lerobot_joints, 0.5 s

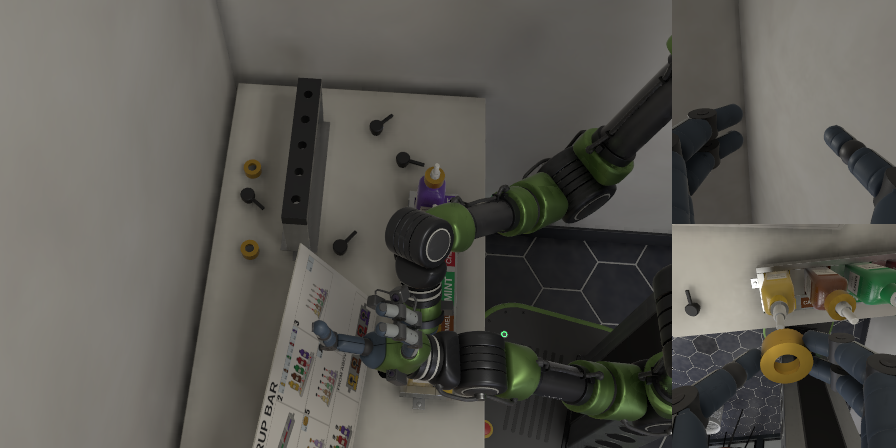R joints -46 21 99 36 -100 140, 372 184 313, -15 -6 -99, 21 -98 3, 30, tips 0 -23 144, 12 22 146, -12 24 146. L joints 15 -18 142 -1 -12 1, 461 325 691, 45 12 88, 85 23 -47, 63, tips 0 41 146, 12 -40 147, -12 -40 146. Torso joints 793. Base. Camera 393 579 1548, 13 -39 -91, -96 -29 -1
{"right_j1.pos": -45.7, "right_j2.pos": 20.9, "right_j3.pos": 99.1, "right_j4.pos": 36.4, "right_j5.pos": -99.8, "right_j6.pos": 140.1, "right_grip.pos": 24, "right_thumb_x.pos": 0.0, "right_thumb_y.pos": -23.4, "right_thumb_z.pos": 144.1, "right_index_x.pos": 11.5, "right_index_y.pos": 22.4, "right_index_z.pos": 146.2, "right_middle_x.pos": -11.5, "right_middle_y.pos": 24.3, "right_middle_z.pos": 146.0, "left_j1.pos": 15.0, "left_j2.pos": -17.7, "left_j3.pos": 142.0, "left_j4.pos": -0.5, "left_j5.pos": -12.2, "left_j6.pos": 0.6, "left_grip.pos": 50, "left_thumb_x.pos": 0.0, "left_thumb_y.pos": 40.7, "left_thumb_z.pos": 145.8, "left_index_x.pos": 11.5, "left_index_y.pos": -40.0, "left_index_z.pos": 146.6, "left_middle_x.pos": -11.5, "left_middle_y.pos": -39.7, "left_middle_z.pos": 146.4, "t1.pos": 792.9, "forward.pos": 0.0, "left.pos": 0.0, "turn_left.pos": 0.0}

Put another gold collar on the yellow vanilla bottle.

{"right_j1.pos": -47.6, "right_j2.pos": 18.4, "right_j3.pos": 95.3, "right_j4.pos": 34.7, "right_j5.pos": -95.1, "right_j6.pos": 137.5, "right_grip.pos": 12, "right_thumb_x.pos": 0.0, "right_thumb_y.pos": -5.1, "right_thumb_z.pos": 137.7, "right_index_x.pos": 11.5, "right_index_y.pos": 6.8, "right_index_z.pos": 141.3, "right_middle_x.pos": -11.5, "right_middle_y.pos": 8.5, "right_middle_z.pos": 141.1, "left_j1.pos": 15.0, "left_j2.pos": -17.7, "left_j3.pos": 142.0, "left_j4.pos": -0.4, "left_j5.pos": -12.2, "left_j6.pos": 0.4, "left_grip.pos": 50, "left_thumb_x.pos": 0.0, "left_thumb_y.pos": 40.7, "left_thumb_z.pos": 145.8, "left_index_x.pos": 11.5, "left_index_y.pos": -39.7, "left_index_z.pos": 146.6, "left_middle_x.pos": -11.5, "left_middle_y.pos": -39.4, "left_middle_z.pos": 146.4, "t1.pos": 792.9, "forward.pos": -0.1, "left.pos": 0.0, "turn_left.pos": 0.0}
